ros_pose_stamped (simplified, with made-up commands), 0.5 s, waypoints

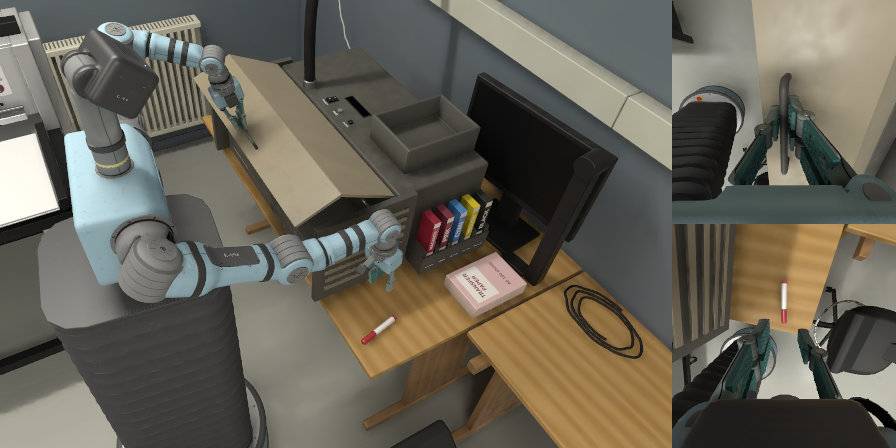R 569 -133 986, 13 5 -99, 34 -94 0, 36. L 361 462 1115, 24 4 -97, 96 12 25, 9. Camera 74 -864 2112, 29 62 -73, 92 -38 5
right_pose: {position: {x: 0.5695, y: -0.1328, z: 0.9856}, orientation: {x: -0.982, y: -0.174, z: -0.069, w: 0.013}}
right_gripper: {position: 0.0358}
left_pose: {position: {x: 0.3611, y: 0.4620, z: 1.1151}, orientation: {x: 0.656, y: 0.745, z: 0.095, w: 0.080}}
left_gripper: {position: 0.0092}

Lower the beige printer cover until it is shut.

right_pose: {position: {x: 0.5704, y: -0.1331, z: 0.9847}, orientation: {x: -0.982, y: -0.174, z: -0.068, w: 0.013}}
left_pose: {position: {x: 0.3567, y: 0.4621, z: 1.0002}, orientation: {x: 0.650, y: 0.741, z: 0.127, w: 0.110}}
left_gripper: {position: 0.0003}
